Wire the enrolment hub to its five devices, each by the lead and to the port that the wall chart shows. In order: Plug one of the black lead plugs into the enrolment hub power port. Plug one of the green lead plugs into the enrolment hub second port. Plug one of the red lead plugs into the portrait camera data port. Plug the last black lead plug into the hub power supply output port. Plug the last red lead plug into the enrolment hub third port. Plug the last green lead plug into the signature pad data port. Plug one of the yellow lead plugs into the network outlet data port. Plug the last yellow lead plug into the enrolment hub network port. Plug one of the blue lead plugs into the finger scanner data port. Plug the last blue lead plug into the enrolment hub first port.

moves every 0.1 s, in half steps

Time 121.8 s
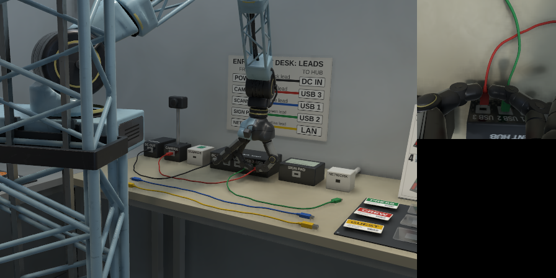C510 R539588611496600502411495546008t500481658i530626656m500513660r470619662e517429542

R505502509
R504504506
R504504506
R504502506
R503500508
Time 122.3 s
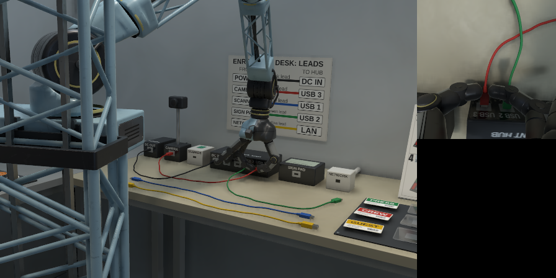C510 R540589613496600502411495546008t500481658i530626656m500513660r470619662e517430543

R505498509
R506498511
R506498511
R507498514501500498500
R508498517
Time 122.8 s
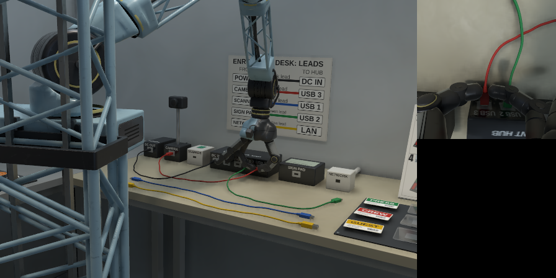C510 R541589613496600502411495546008t500481658i530626656m500513660r470619662e517431543

R508498517
R508498517r500508493
R508498517
Rr500506494
Rr500506494
